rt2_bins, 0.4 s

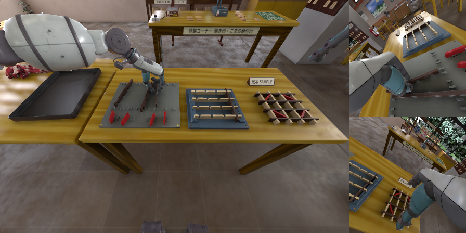R 593 -447 240, 0 0 -100, 100 0 0, 119, tips 21 -14 152, 30 130 154, 6 130 155. L 736 124 28, 1 0 -100, -27 96 0, 3, tips 21 -41 153, 24 -76 155, 9 -54 93. Base. Head 3 52. Camera 251 3 421, 61 3 -79, 4 -100 0

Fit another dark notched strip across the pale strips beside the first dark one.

0 128 128 128 128 128 128 0 128 128 128 128 128 128 128 128 128 128 128 127 128 128 128 255 129 124 128 129 134 128 128 128 128 128 128 128 128 128
